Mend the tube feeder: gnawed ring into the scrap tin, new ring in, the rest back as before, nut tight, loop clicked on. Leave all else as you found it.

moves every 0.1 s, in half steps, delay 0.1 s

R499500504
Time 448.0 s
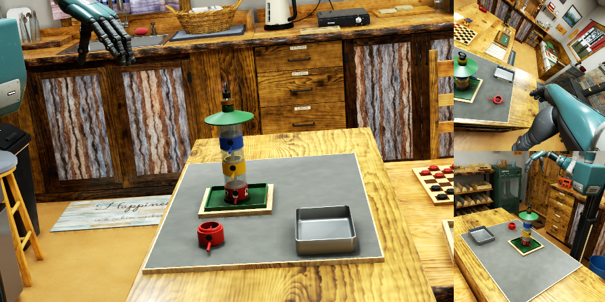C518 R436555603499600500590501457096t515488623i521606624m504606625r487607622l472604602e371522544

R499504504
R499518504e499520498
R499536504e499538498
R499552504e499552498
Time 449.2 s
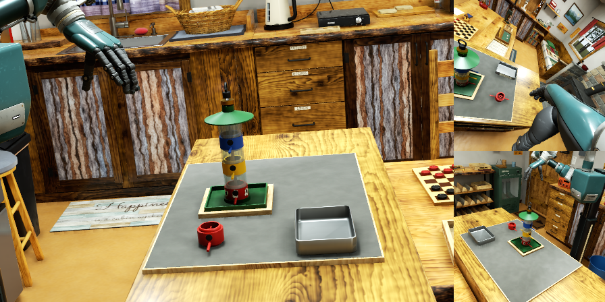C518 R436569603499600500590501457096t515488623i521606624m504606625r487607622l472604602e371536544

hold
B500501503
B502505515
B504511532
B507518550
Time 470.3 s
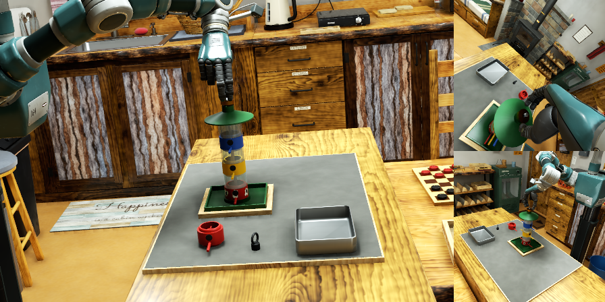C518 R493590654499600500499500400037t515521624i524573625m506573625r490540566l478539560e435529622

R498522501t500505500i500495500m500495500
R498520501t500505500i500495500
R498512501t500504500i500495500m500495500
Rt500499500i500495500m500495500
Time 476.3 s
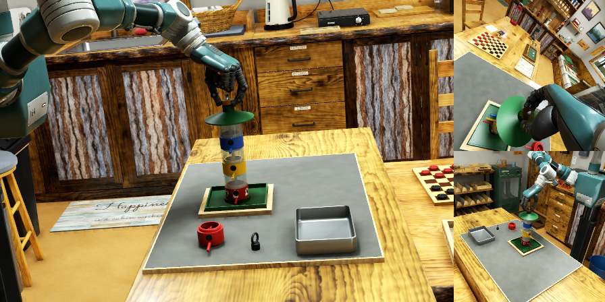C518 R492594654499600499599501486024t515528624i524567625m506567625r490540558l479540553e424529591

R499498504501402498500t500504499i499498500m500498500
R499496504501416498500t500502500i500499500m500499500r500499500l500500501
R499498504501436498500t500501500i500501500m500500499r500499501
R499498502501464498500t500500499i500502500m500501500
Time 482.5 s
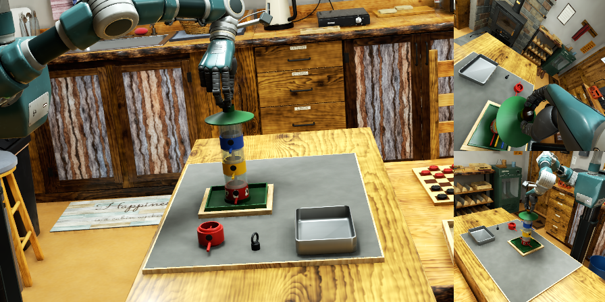C518 R493594654499600500477500403027t515527624i524569625m506568625r490540566l478539560e437532626

R498498501500408500500t502517495i499491497m500492497r500500497
R498498501500388500500r500500497l501500497e471462432
R498498501501382498500t500517495i499489497m500491497r500500497
R498498501501382498500r500500497l501500498
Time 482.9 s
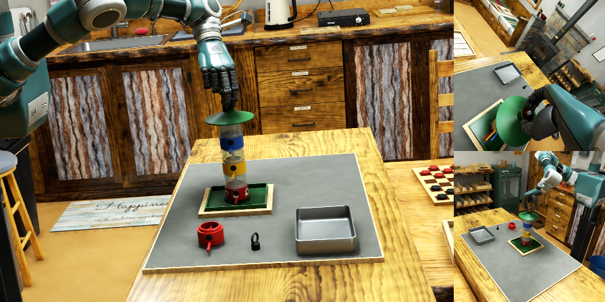C518 R492594654499600500546501411023t515529624i524568625m506567624r490540562l479539557e431525612

R499498504501380498500r500500497l500500498
R499498504500380500500r500500497l500500498
R497496503500380500500e462526396
R496498505500384500500t502517495i499490498r500501497l500501498
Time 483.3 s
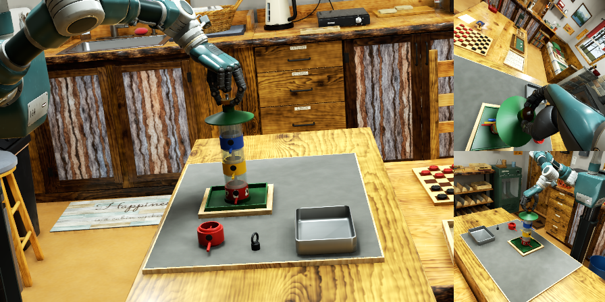C518 R492594654498600500597502474023t514529624i524567625m507567625r490540559l479540554e424527592

R496498505501392498500
R496498505501400498500t502513496i499492498m499494498
R496496505501416498500t501505499i499498499m500498499r500500501l500499501
R498496506501438498500t501499500i500501500m501500500
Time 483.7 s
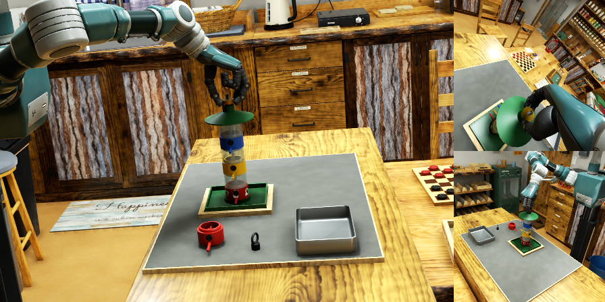C518 R493594654499600499591501542024t513528624i524568625m506567625r490541558l478540553e420537578

R496498505500484500500t501499500i500502500m501501500r500499501e498506493
R496498505500530500500t501499500i500502500m500502500
R496500505499568502500t500499500i500503500m500502500
R497500503499590502500i500501500m500502500
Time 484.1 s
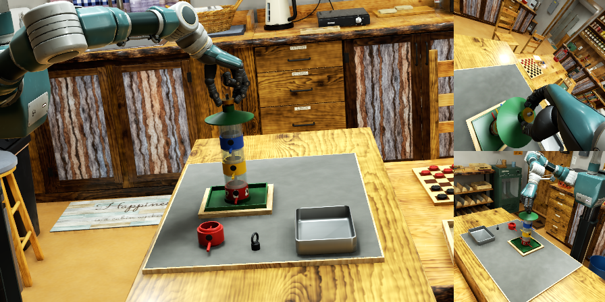C518 R492594655499600500595501532030t514525624i524570625m507570625r490540559l478539554e420534580

R500500500500606500500
R500500500498614499500i500499500e529450591
R500500500498620499500
R500500500496622499500
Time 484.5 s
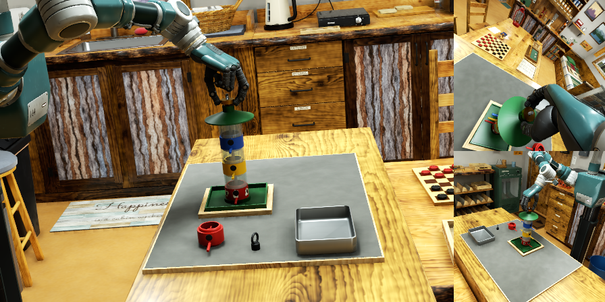C518 R492594655498600501591502459030t514525624i524570625m507571625r490540559l478539554e425525596

R498500499496624499500
R498498499498622501500t501498500i500501500r500500502l501500502
R498498499498622501500l501500504e535522601
R498500499498622501500t501500500r500500506
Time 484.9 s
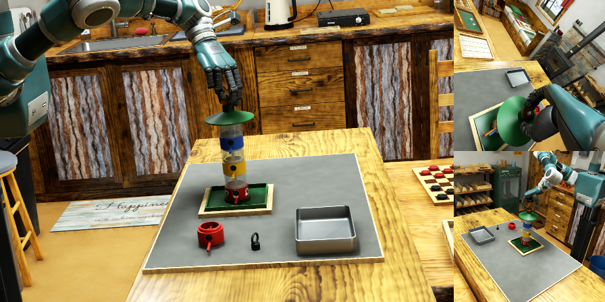C518 R493594654499600501530501405032t514524624i524571625m507571625r490540560l479539556e433526616

R497498503498606499500t501504500i500496500m499495500r500500506l500500504
R495498503498582501500
R496498501498550501500t501500500i500501500m500498500
R496500501500522500500t500503499i499499499m500499499r500501500
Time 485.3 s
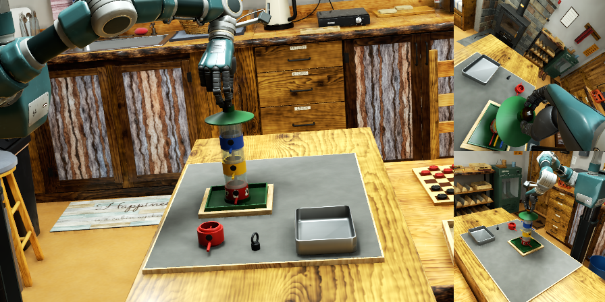C518 R493594654499600500473500404026t515527624i524569625m506568625r490540566l479539559e436532626

R498500501t501511497i499495499m500496498r500500497l500500498
Rt501517495i499491498m500492497l501500497
Rt501513497i500493499m500495499r500500497
R498498501498500499500r500500497l501501497
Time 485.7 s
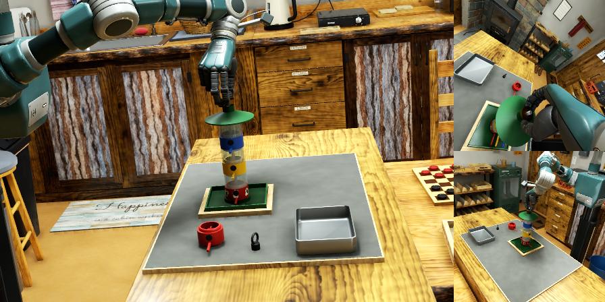C518 R492594655499600501469500405023t515529623i524568625m506566624r491540563l479539557e437533627

Rt501513497r500500497
R498498499500486500500t501514496i499492498m500494498r500500497l500500498
R498498499500462500500i499491498r500500497l500500498
R498498499501432498500t502515496l500500498
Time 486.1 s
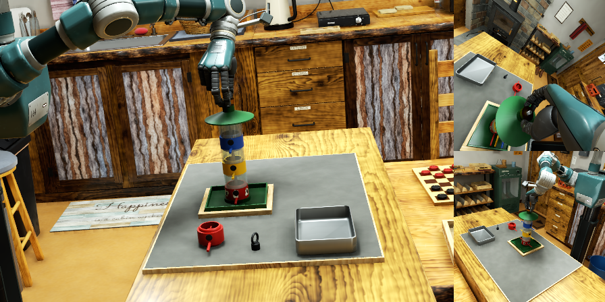C518 R492594654499600500479500402023t515529624i524568625m506566625r491540559l479540554e437532626

R498498499501404498500t502516496m500493498r499501498l500501498e475460446
R498498499500386500500i498491498l500501498
R500498500500382500500t503517495r499501499
R499498502500382500500t503516496r500501499l500501499
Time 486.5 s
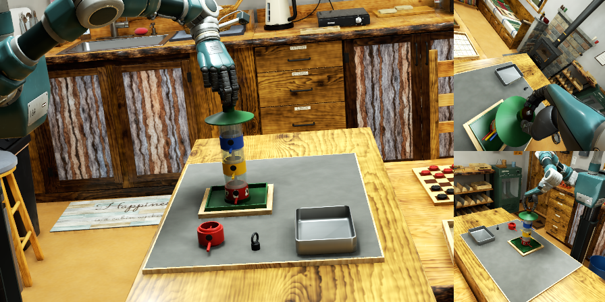C518 R492594654499600500550500413023t515529624i523567625m506565625r490541557l479541552e431525612

R499498504501382498500t502513496i499493498m500495498l500501499
R499498504501380498500t502511497i500494498m500497498r500501499e461514392
R499498504500380500500t501509498i500495499m500498499r500501499
R498498506500384500500t501508498r500502499
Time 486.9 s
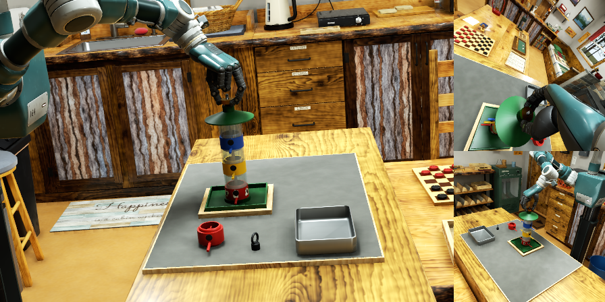C518 R492594654499600499598501478023t515528624i524568625m506566625r490542556l478542551e423527591

R498498506502392499500t502513497i499493499m500495499
R498498506502404499500t501509498i499495499m500496499
R496498505501420498500t501502500i500499500m500499500r500499500e491544458
R496498507501446498500t500499500i500501500m500501500
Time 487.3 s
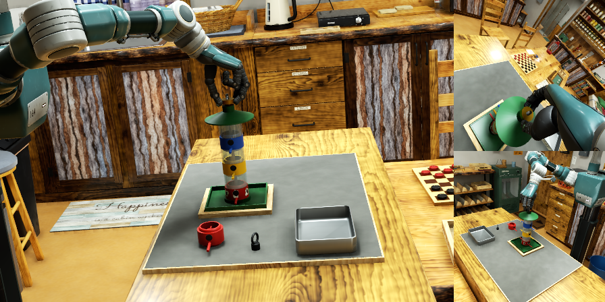C518 R493594654499600500590501543024t514528624i523568626m506566625r490543556l478542551e420537578

R496498505500492500500t501499500i500502500m500502500
R496500505499538502500t501499500i500503500m500502500
R497500503498574501500t501498500i500503500m500503500
R497500503498594499500m500503499e511444557
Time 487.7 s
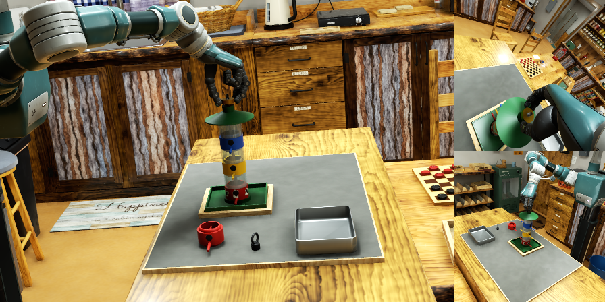C518 R492594654499600500596501529030t515525625i524571626m506569625r490542556l478542551e420534580

R498500501498608499500
R500500500498616499500t500498500r500499502l500499503
R500500500498620499500m500500501r500497503e536466605
R500500500498622499500
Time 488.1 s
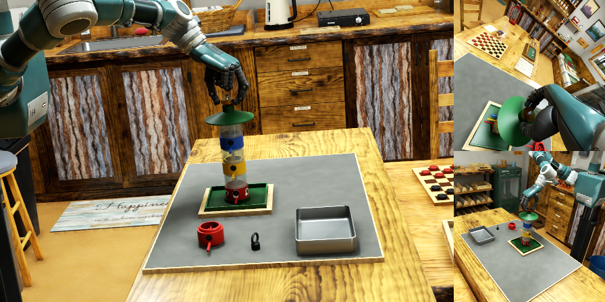C518 R492594654499600501589501455033t515523624i524572626m506571625r490541558l478541553e425525597

R498498499498622499500r500500505l500500503
R498500499498622501500r500500504l501498504
R498498499498622501500
R498498501498620501500t500502500i500497500m500498500r500500504l501499504e535536592
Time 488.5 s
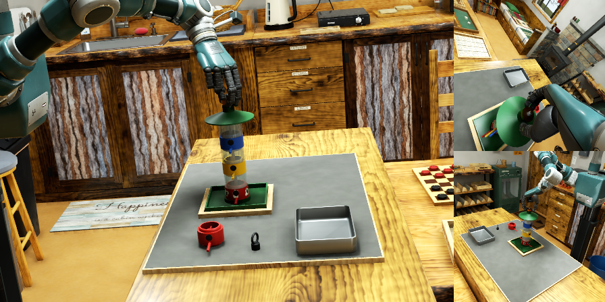C518 R493594654499600501526501403034t515523624i524572626m506571625r490540563l479539557e433526617

R498498501498602501500i500498500m500499500
R495498503498576499500t501508499i500496499m500496499r500501502l500500501
R496500501498526499500t500504500i500496500m500496500r500501501
R496500501498476499500t500505499i500496499m500497499
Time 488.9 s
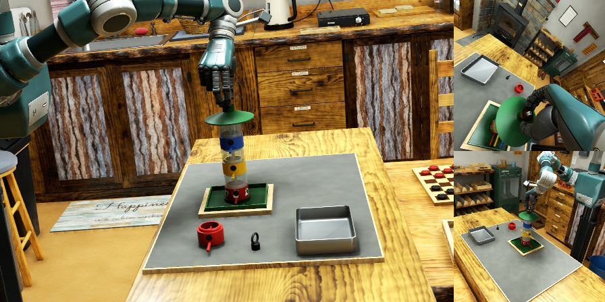C518 R493594654499600500474500404026t515527624i524569625m506568625r490540566l479539559e436531627

R498498499500428500500t501511497i499493498m500496498r500500498l500500498
R498498501500400500500t502518494i499490497m500493497r500500497l501500497
R498498501500384500500
R498498501500380500500t502518495i499489498m500493498r500500497l501501497e464472411
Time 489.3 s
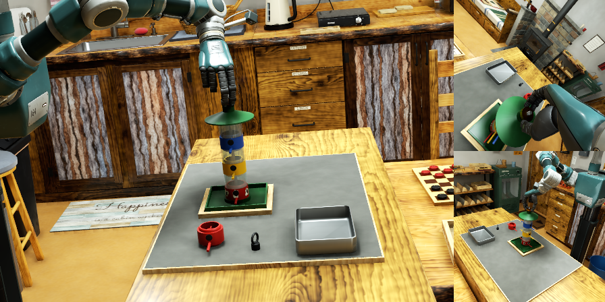C518 R492594654499600500534500406023t515529624i524568625m506566624r491540563l479539557e432525616

R499498502501380498500
R499498502501380498500r499500497l500500498
R499498504500382500500t502517495i498490497r499500497l500500498
R499498504500382500500t502514496i499492497m500495498l500500498e464532397
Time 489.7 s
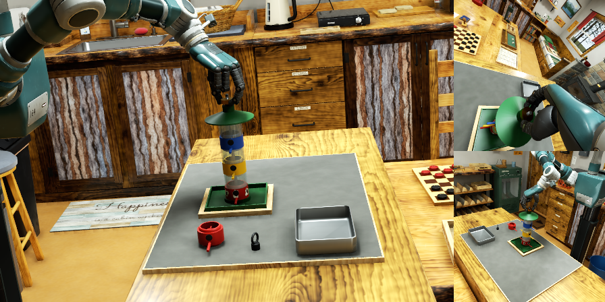C518 R492594654499600500593501462023t515528624i524567626m506566624r490540560l479540554e424525595

R496498505502386501500t501512497i499493498m500496499r500501497l500501498
R496498505502394501500t501511497
R496498505501406498500t501506498i499496499m500498499r500500499
R496498505501422498500t501500500i500499500m500499500r500499501l500499501
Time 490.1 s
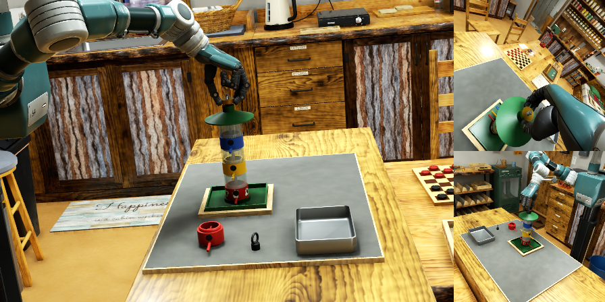C518 R493594654499600500594501534024t514528624i524567625m506566625r490541557l479541552e420534580

R496498505501454498500t501499500i500501500m500500499
R496498505500504500500t501499500i500501500m500501500r500500501e499494502
R495498505500548500500t500499500i500502500m500502500e500462523
R496498505499580502500t500498500i500503500m500503500
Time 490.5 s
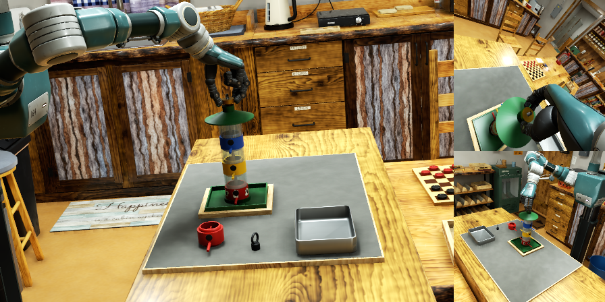C518 R492593654499600500592500539028t514525624i524569625m506568625r490540559l478540553e419534579

R498500501499596502500i500502500
R500502500498608499500
R500500500498616499500e531456598
R499500502498620499500
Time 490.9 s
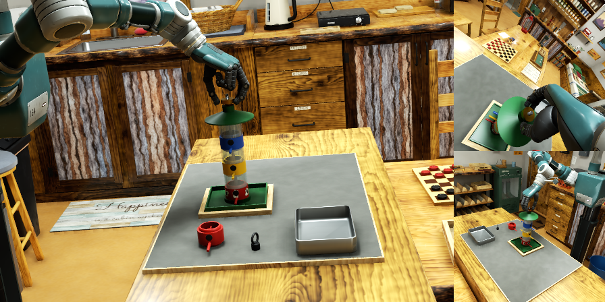C518 R492594654499600501595501470032t514524624i524571625m506571625r490540559l478540553e424525593

R499498502498622499500t501499500r500500501
R498498499496622501500r500500502l500500502
R498498499498622501500
R498500499498622501500t500499500r500500502e535528599
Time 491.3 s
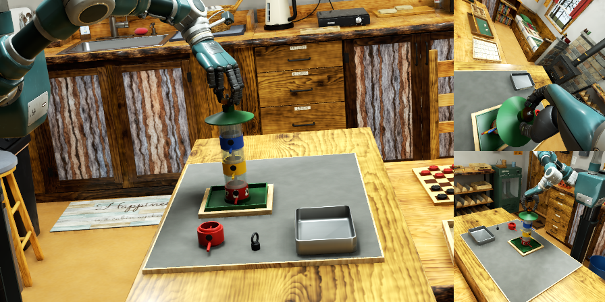C518 R493594654499600501541501409032t515523624i524571625m506571625r490540560l478540554e431524614

R498500501498618501500t500502500i500497500m500499501r500500506l501499505
R497498503498596501500t500504500i500495500m500496501
R497498503498566501500
R496498501500516500500t500501500i500499500m500499500
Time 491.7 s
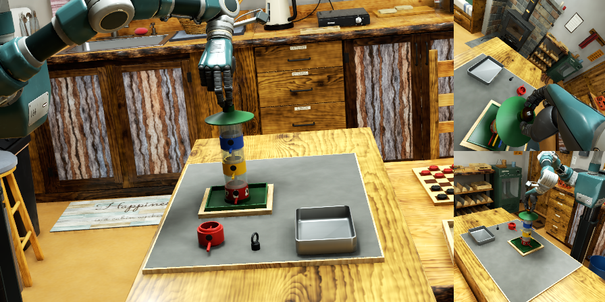C518 R493594654499600500479500402028t515526624i524569626m506569626r490540566l479539559e435529626

R496498501500466500500t500506499i499497499m500497498r500500498l500501499
R496498501501422498500t501514496i499493498m500494497r500500497l501500497
R498498501500396500500t501518495i499491497m500493497r500500497l501500497
R498498501500382500500t501516495r500500497l501500497e467464423
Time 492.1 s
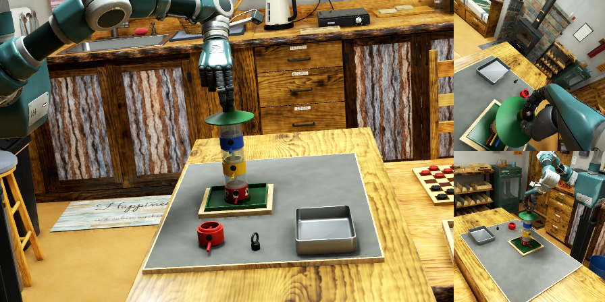C518 R493594654499600500518500402024t516528624i524568625m506567625r490540564l479539557e433526619

R498498501500380500500t501517495i499489497m499492497r500500497
R498498501501380498500r500500497l500500498
R497498503501380498500r500500497l500500498
R497498503501380498500e463520392
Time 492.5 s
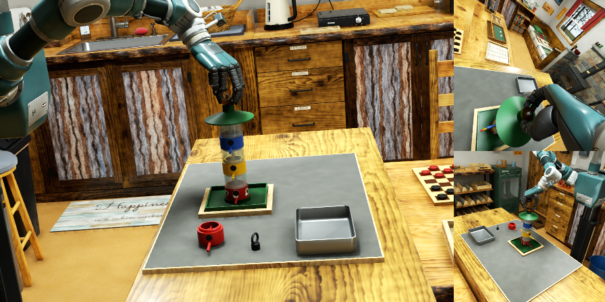C518 R492594654499600500585501448023t515529624i525567625m505566624r490540560l479539554e426523600

R497498503500382500500r500501497l500501498
R497496503500390500500
R499498504502396501500m501493498
R499498504502410501500t500508498i499495499m500496499r499500500
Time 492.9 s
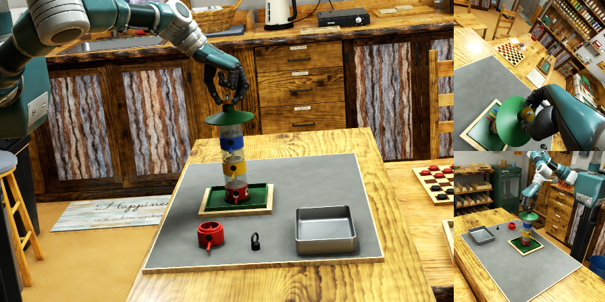C518 R492594654499600499597501522023t515529624i525567625m505567624r490541557l479540552e420531582

R499496504501426498500t501500500i500501500m500500499r500499501l500499501
R496496505501450498500t500499500m500501500
R497498503t500499500i500502500m500502500
R498500501500494500500t500499500i500503500m500502500
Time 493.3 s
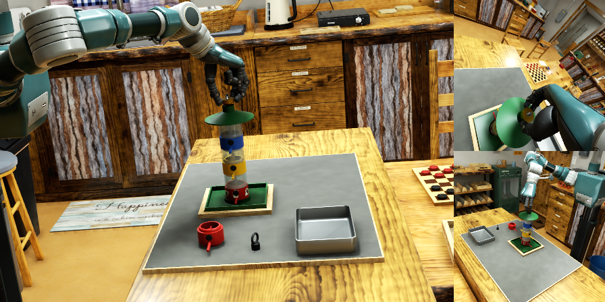C518 R492593654500600500582500557027t515526624i525568625m505568625r490540558l479539553e419539577

hold
hold
hold
R498500501500504500500
R497500503500522500500e497478510
